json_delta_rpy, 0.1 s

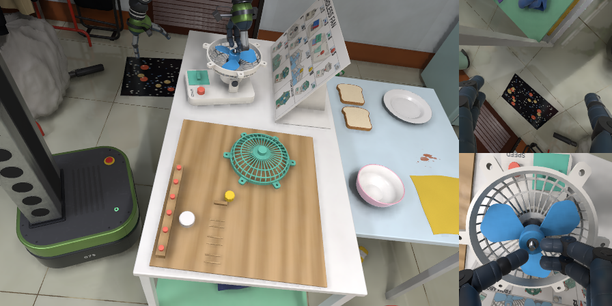R 631 -66 967, 1 1 -100, 0 100 1, 12, tips 0 -17 129, 12 14 131, -12 12 130. L 420 308 749, 37 11 -92, -89 -25 -39, 126, tips 0 75 145, 12 -74 147, -12 -74 147. Base. Camera 258 -885 1578, 28 55 -79, 94 -32 11

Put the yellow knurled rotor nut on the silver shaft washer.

{"right": {"grip": 0.13, "middle": {"middle_x": 0.0, "middle_y": 1.0, "middle_z": 0.5}}}
